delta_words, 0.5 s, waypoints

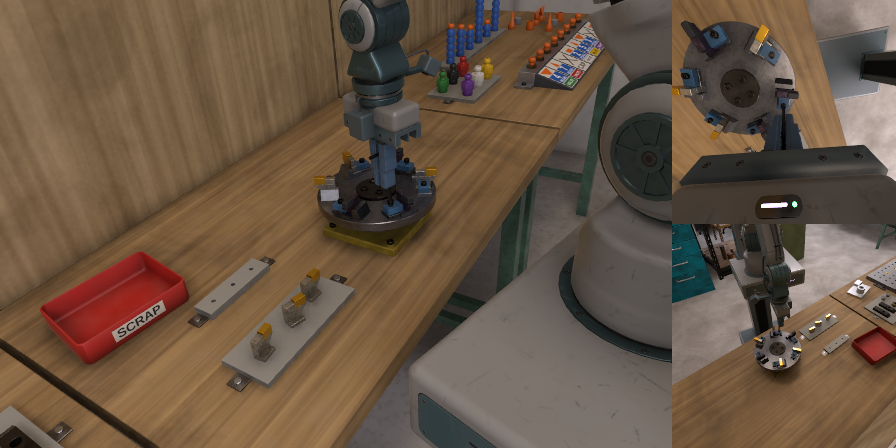R 34 386 698, 1 100 -1, 60 -1 -80, 4. Base. Camera 525, -5 55 83, 100 10 0

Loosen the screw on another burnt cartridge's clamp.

R right 1 near 3 tipnear 1 ccw 32 close 4 B500500500
